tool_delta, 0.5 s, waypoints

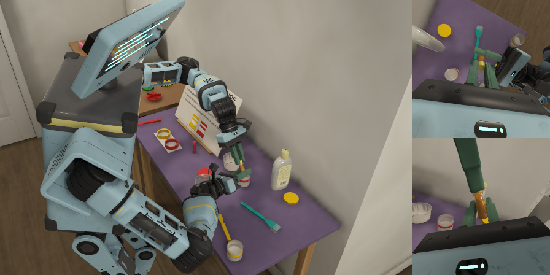R 155 940 1021, 81 -5 58, 48 -51 -72, 22. L 128 894 1032, 32 87 -38, -75 -2 -66, 15. Base. Camera 1127, 0 61 79, 100 0 0

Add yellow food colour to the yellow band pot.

R500500499500500500489 L500500500500500500485 B500500500
